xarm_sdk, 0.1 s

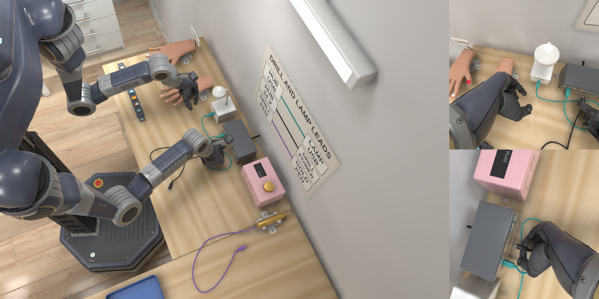R 529 99 827, 26 72 -65, 25 -70 -67, 1, tips 18 35 106, 19 56 108, 7 45 62, -10 43 55, -22 42 51. L 430 239 918, 16 -46 -87, -49 -80 34, 12, tips 15 -28 124, 15 -66 125, 7 -43 74, -10 -40 66, -21 -39 60. Base. Camera 426 -469 2069, 9 41 -91, 100 -7 6
right.set_servo_cartesian([529.1, 98.8, 827.5, -134.1, -21.3, -0.6])
right.set_gripper_position(5)
right.move_thumb(17.9, 34.9, 106.0)
right.move_index(18.6, 55.6, 108.1)
right.move_middle(6.6, 45.3, 62.3)
right.move_ring(-10.1, 43.5, 55.5)
right.move_little(-21.9, 41.9, 50.6)
left.set_servo_cartesian([429.8, 239.0, 917.9, 158.9, -20.8, -23.7])
left.set_gripper_position(106)
left.move_thumb(15.2, -27.9, 123.9)
left.move_index(15.3, -66.3, 125.1)
left.move_middle(6.7, -43.3, 73.5)
left.move_ring(-10.3, -40.2, 66.0)
left.move_little(-21.0, -38.8, 59.6)
base.move(0.0, 0.0, 0.0)

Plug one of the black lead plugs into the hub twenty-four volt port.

right.set_servo_cartesian([533.1, 98.9, 827.9, -134.1, -21.3, -0.6])
right.set_gripper_position(0)
right.move_thumb(19.9, 48.3, 98.9)
right.move_index(21.8, 42.2, 99.5)
right.move_middle(6.6, 44.6, 62.6)
right.move_ring(-10.2, 43.8, 55.3)
right.move_little(-21.2, 41.0, 51.3)
left.set_servo_cartesian([429.9, 239.1, 917.9, 158.9, -20.8, -23.7])
left.set_gripper_position(108)
left.move_thumb(15.3, -27.7, 124.0)
left.move_index(15.2, -66.2, 125.1)
left.move_middle(6.6, -43.4, 73.7)
left.move_ring(-10.4, -40.5, 65.9)
left.move_little(-21.1, -39.1, 58.9)
